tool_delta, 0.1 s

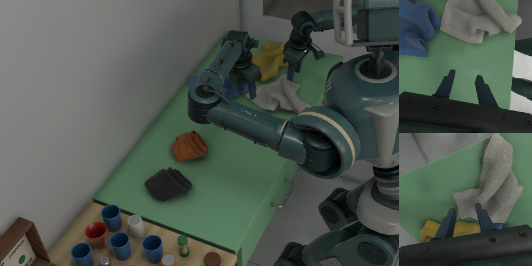R 210 1319 1669, -11 99 8, -56 0 -83, 40. L 45 1264 1520, 10 99 8, 70 -1 -71, 42. Base. Camera 2174, -6 68 73, 100 8 0

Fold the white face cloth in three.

R500500504 L528481519500505504500 B500500500
